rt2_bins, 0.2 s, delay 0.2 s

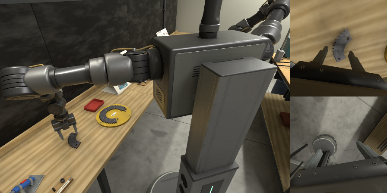R 368 -411 229, 0 0 -100, 0 -100 0, 110. L 275 637 56, 0 0 -100, 32 -95 0, 66. Base. Camera -453 357 712, 82 -20 -54, -25 -97 -3

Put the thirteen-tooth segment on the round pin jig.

0 128 128 128 128 128 128 0 127 128 114 128 128 128 103 128 128 128
